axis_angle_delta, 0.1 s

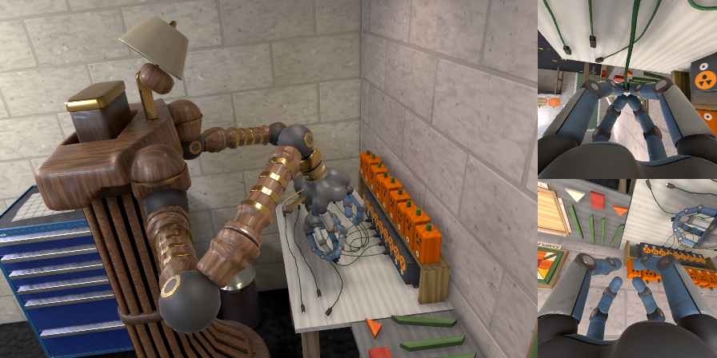R 570 -352 412, 42 11 -90, 44 84 31, 35, tips 0 -28 179, 27 0 178, 0 27 178, -27 0 178. L 582 -138 128, 23 -74 -63, 52 64 -57, 9, tips 0 17 177, 18 -2 177, 1 -11 173, -10 1 173. Base. Camera 364 -1204 986, 2 90 -44, 99 -7 -10

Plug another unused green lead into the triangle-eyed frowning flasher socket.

right position: 0.0 0.0 0.0; gripper: 3.6; thumb: 0.0 0.0 0.0; index: 0.0 0.0 0.0; middle: 0.0 0.0 0.0; ring: 0.0 0.0 0.0
left position: 2.6 0.7 0.1; rotation: -0.09 -0.07 0.99 9.1; gripper: 0.0; thumb: 0.0 -1.2 -0.7; index: -1.8 0.9 -1.1; middle: -0.1 1.0 -0.6; ring: 1.0 -0.1 -0.6
base: 0.0 0.0 0.0
